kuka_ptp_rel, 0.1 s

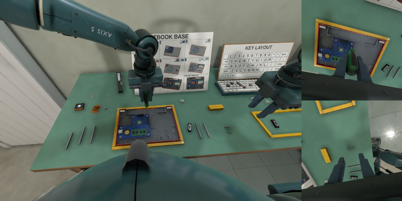R joints 83 91 -75 124 -86 96 -57, 325 -393 975, 0 0 -100, -100 0 0, 34. L joints 119 4 -122 92 -58 63 72, 430 -17 955, 1 0 -100, 1 -100 0, 22. Torso joints 372. Base. Head -5 48. Camera 108 -7 1298, 67 -6 -74, -9 -100 0

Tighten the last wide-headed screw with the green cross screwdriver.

R: PTP_REL {A1 0.00, A2 0.05, A3 -0.01, A4 0.01, A5 0.00, A6 -0.03, A7 -0.03}
L: PTP_REL {A1 1.30, A2 -1.09, A3 -1.69, A4 -0.11, A5 2.11, A6 -1.34, A7 11.79}
L: GRIP(0.0)
